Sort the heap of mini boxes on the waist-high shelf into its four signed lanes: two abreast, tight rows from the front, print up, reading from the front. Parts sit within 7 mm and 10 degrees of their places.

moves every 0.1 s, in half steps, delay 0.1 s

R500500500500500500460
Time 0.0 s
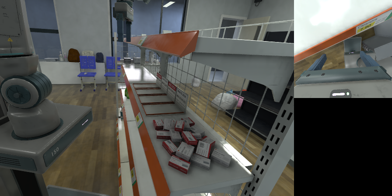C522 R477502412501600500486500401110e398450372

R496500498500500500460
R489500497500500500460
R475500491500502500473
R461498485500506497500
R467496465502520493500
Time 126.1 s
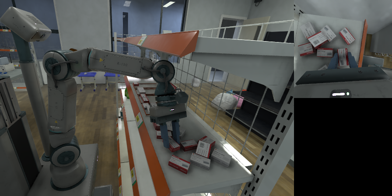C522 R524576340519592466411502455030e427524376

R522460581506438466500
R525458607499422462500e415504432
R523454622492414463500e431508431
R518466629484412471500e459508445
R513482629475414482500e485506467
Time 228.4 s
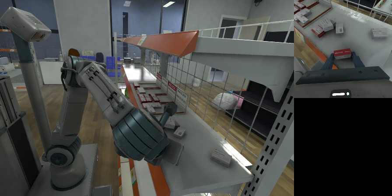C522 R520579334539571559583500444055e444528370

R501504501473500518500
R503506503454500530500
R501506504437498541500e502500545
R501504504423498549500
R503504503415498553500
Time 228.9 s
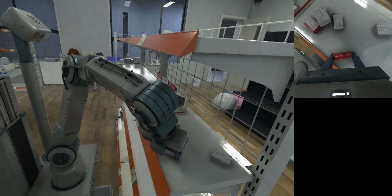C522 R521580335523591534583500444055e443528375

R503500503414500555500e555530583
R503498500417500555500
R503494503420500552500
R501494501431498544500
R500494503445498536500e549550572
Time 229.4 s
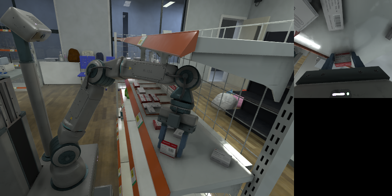C522 R521580335478591464584499445055e456535395

R501496501466500525500
R501498501480500514500
hold
hold
hold
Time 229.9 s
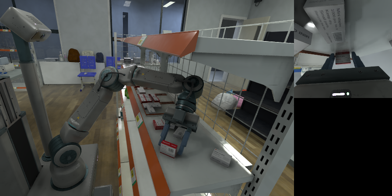C522 R522578336462571440584499446055e463543406

hold
hold
Re497494491
Re489482474
R499500499e484474460
Re484474454
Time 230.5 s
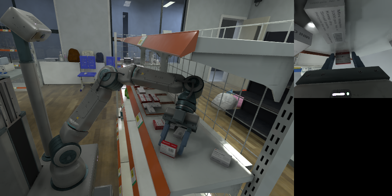C522 R522579336462571440584499446055e462542404

Re485478456
Re488482456
Re491484459
Re492486460
Re494488462
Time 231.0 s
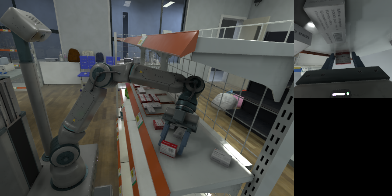C522 R522579336462571440584499446055e458536393

Re494490462
Re495492466
hold
hold
hold
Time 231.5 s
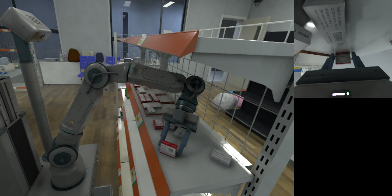C522 R521579336462571440584499446055e457534385

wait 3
R500498500500496500500
R500498500500492500500
R497498500500492500500
R497500500500492500500
R499500499
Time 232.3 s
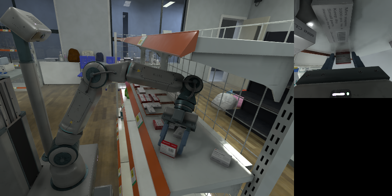C522 R521578336465571439587499450055e455533385

hold
hold
hold
R500500500500500500484
hold
hold
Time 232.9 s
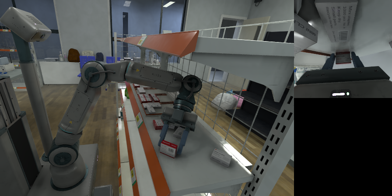C522 R521578336466571438587499451047e454533385

hold
hold
R500500500500500500490
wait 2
R499492501
R497484506
R497474525500500492500
R495472552499502482500
R487468587501502469500
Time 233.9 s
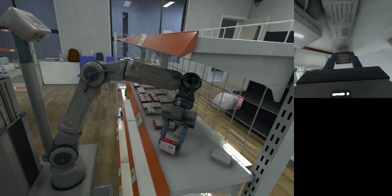C522 R521575339469572438587496451047e450531385

R485468611502502462500
R482470628504504458500
R483476633504506458500
R481484637505506456500
R483492638507504455500
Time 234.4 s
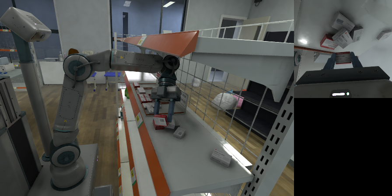C522 R517568366491579440580470449047e436526385

R483496638508504453500
R481496640511506456500
R480496641518506461500
R481498642523506464500
R480496641525508465500
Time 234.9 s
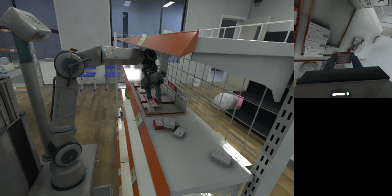C522 R513567402520582446561446442047e427525386

R480496641525508465500
R480498641526508467500
R480500641529506467500
R480502644532506470500
R478502645536506474500
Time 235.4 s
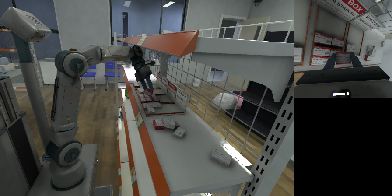C522 R508566438543582463540446426047e427526393

R478504645540506478500
R478508645541504480500
R477508644543504481500
R477508644543504481500
R477506644543504481500
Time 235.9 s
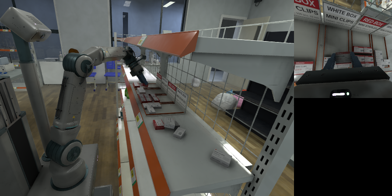C522 R502567479559580491525471408047e428530407

R479508640541504483500
R483510618537502487500
R487510593530502491500e491518542
R493506559520500492500
R495506532510500496500
